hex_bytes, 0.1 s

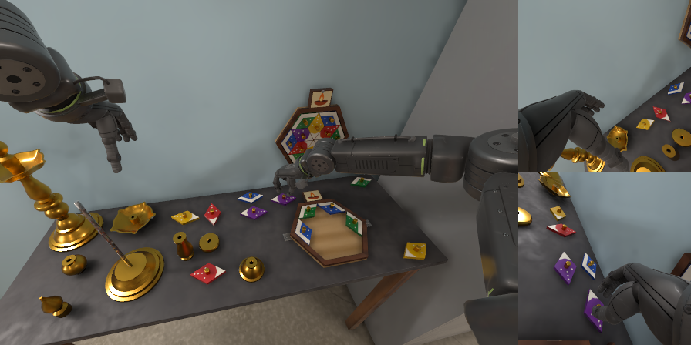R 79 474 467, 0 100 -1, -73 1 68, 22, tips 12 22 105, 21 56 105, 5 56 105, -8 34 55, -18 33 50. L -244 212 313, 1 100 0, 22 0 -97, 81, tips 13 10 103, 18 -89 104, 3 -90 105, -11 -90 102, -24 -88 86. Base. Camera 553, 0 65 76, 100 0 0

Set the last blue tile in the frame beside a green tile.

8969088137F7804896BCC800800800800800800800800800800800800800800800800800800800800800000800800800800800800800800800800800800800800800800800800
